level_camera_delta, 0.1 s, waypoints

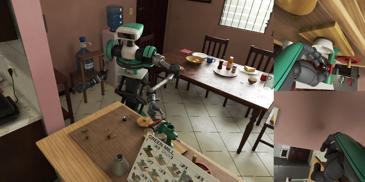R -459 845 1376, -16 -11 -98, -92 36 11, 19, tips 17 23 106, 17 70 107, 6 44 74, -10 40 66, -22 39 59. L 202 883 1092, 59 0 -81, 50 -79 36, 23, tips 20 -27 124, 23 -66 126, 6 -64 125, -10 -41 62, -22 -39 56. Base. Camera 1026, 2 52 85, 100 -4 0

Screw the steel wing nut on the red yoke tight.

R500500500500500500500t500500501m500500500r500500499l500500500 L499499501493500509493t495494499i500504499m500501499r500500500l501499499 B500500499
